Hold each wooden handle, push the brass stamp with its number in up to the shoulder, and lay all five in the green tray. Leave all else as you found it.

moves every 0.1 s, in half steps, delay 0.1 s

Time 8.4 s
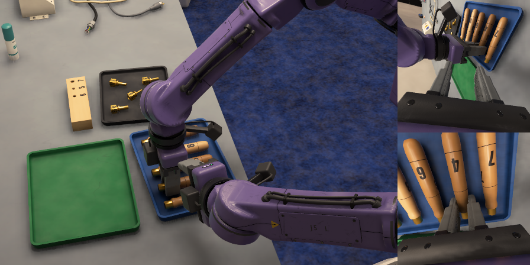C542 R483744476500600500532500405019e547640500 L493710451464549579521587455042e591661384

R498456496497500498500
R495438492490498496500
R490430486481496493500 L497502508502500501500
R482432479470494488500 L490506522507500504500
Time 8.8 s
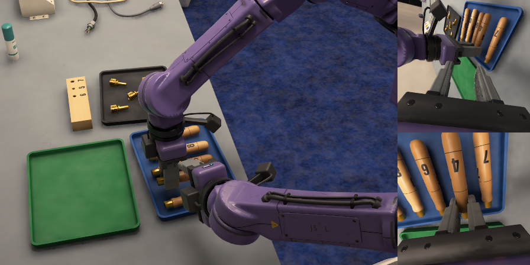C542 R483738476501600497532497405019e548637501 L493710451464549579521587455042e591661384

R477436473462492485500 L482512539513500506500
R474442469456490484500 L474518555518500509500
R473444468454490483500 L471520560521500508500
R474446467452490481500 L472518558520500510500
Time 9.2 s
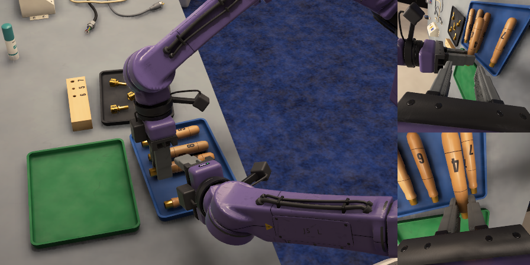C542 R480728472508597479535477409019e544635510 L491712457463543582518590461042e589665386

R476450470457490482500 L478514545516500508500
R478456474462492485500
R485468483471494489500
R490480489
